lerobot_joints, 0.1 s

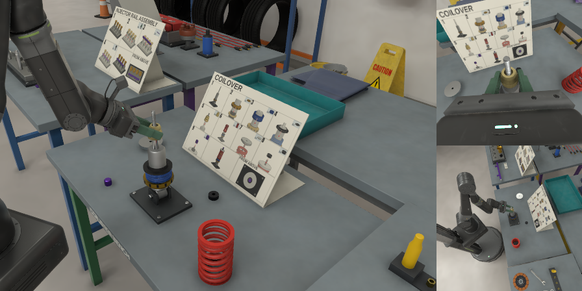R joints 23 36 130 -153 43 -8, 473 -185 242, 59 -58 -56, -70 -71 0, 36. Torso joints 482. Base. Camera -266 -629 724, 80 29 -52, 35 -94 2
{"j1.pos": 22.8, "j2.pos": 35.7, "j3.pos": 129.8, "j4.pos": -153.3, "j5.pos": 42.9, "j6.pos": -7.9, "grip.pos": 33, "t1.pos": 482.3, "forward.pos": 0.0, "left.pos": 0.0, "turn_left.pos": 0.0}

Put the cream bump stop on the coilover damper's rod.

{"j1.pos": 23.0, "j2.pos": 41.2, "j3.pos": 129.4, "j4.pos": -155.7, "j5.pos": 47.5, "j6.pos": -4.7, "grip.pos": 0, "t1.pos": 482.3, "forward.pos": -0.1, "left.pos": -0.2, "turn_left.pos": 0.0}
